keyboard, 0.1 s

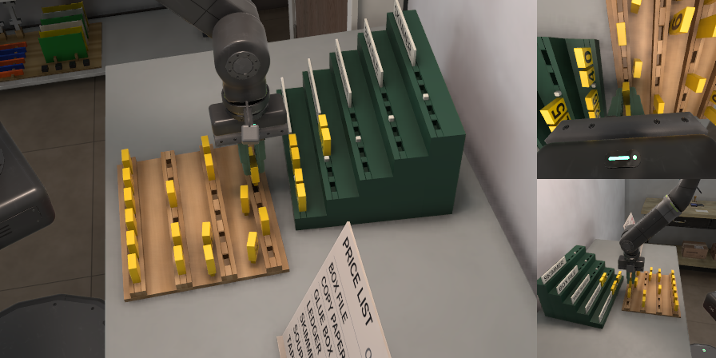R -77 829 835, 0 100 0, -98 0 -18, 11. Base. Camera 901, -5 72 69, 100 6 0

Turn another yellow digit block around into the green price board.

> d3 r6 s1 q3 x11
